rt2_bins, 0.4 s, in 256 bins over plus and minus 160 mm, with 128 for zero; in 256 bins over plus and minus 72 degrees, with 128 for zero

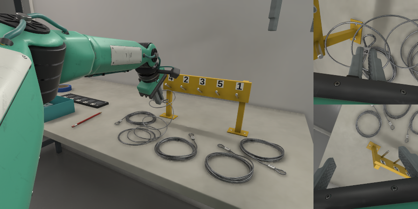R 656 -223 364, 0 0 -100, 0 100 0, 110. L 877 82 112, 47 -34 -81, -59 56 -58, 10. Camera 171 196 333, 94 -14 -32, -14 -99 2

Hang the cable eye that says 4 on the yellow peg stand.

0 128 128 128 128 128 128 0 120 122 132 111 141 155 254
